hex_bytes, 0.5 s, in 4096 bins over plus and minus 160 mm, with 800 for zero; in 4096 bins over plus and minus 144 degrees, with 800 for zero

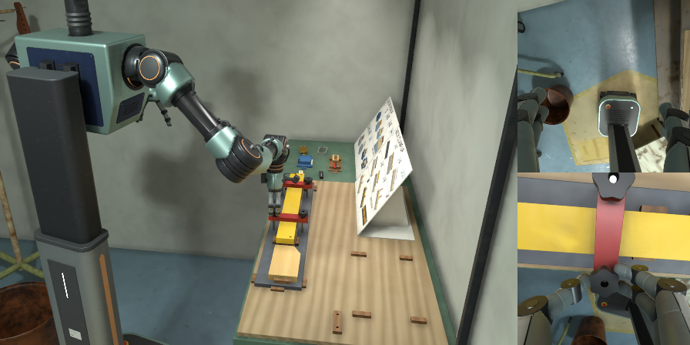R 51 822 1462, 0 100 0, -3 0 -100, 26, tips 0 -23 145, 12 20 146, -12 21 146. L -443 668 1944, 0 100 0, 92 0 -40, 126, tips 0 75 145, 12 -74 147, -12 -74 147. Base. Camera 936, 0 42 91, 100 0 0

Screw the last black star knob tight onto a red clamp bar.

7F280980A7FF7FE5E6AF580073582A8008B981D8008B181B800800800800800800000800800800800800800800800800800800800
